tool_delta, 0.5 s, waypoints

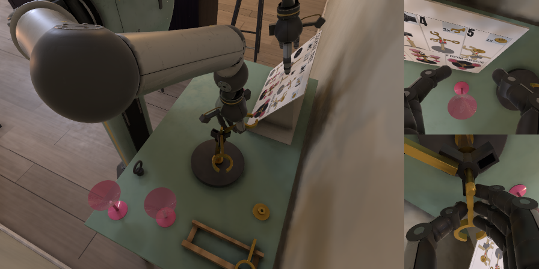R 101 555 449, 15 97 17, -53 -7 84, 5, tips 0 -13 145, 23 10 146, 0 9 147, -23 7 146. L 284 458 630, 25 95 -16, -28 -9 -95, 50, tips 0 35 145, 23 -99 132, 0 -33 146, -23 -102 129. Base. Camera 761, 1 80 60, 100 -1 0

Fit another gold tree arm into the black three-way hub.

R500500501499501500512t500494499i500506500m500506500r500508500 L500500500500500500499t500500500i500496496m500500500r500501500 B500500500
